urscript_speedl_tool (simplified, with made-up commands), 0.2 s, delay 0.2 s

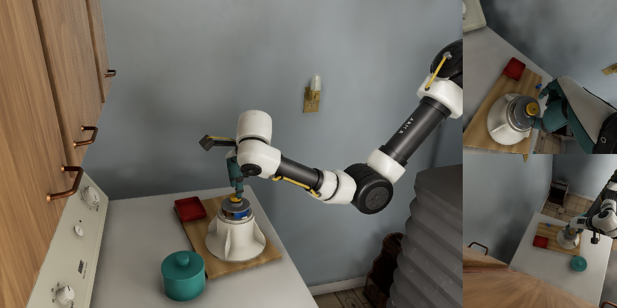R 10 449 796, 0 100 0, -22 0 98, 27, tips 15 18 124, 15 76 125, 6 44 74, -10 40 66, -21 39 59. Base. Camera 634, 0 40 91, 100 0 0

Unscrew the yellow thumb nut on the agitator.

speedl(in_tool([0.000, -0.004, 0.039, 0.01, -0.04, 0.00]), a=5)
rq_move(183)
set_thumb([0.000, 0.000, 0.000])
set_index([0.000, 0.000, 0.000])
set_middle([0.000, 0.000, 0.000])
set_ring([0.000, 0.000, 0.000])
set_little([0.000, 0.000, 0.000])
set_base([0.000, 0.000, 0.00])
